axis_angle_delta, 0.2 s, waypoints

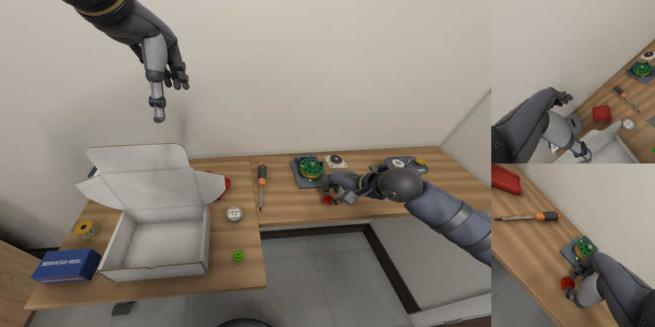R 508 -243 39, 5 3 -100, 92 38 6, 7, tips 15 32 124, 15 63 125, 7 44 64, -10 42 57, -22 41 51. L 434 147 395, 0 0 -100, -100 0 0, 96, tips 15 12 123, 21 -106 124, 4 -106 125, -13 -107 122, -28 -104 102. Base. Camera 132 5 539, 72 4 -70, 6 -100 0

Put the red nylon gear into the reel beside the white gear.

right position: 1.5 -3.3 2.3; rotation: 0.02 0.03 -1.00 0.5; gripper: 0.0; thumb: 0.1 0.5 -0.1; index: 0.1 -0.5 -0.1; middle: 0.0 0.0 -0.1; ring: -0.1 0.0 0.0; little: 0.0 0.0 0.0
left position: 0.0 0.0 0.0
base: 0.0 0.0 0.0
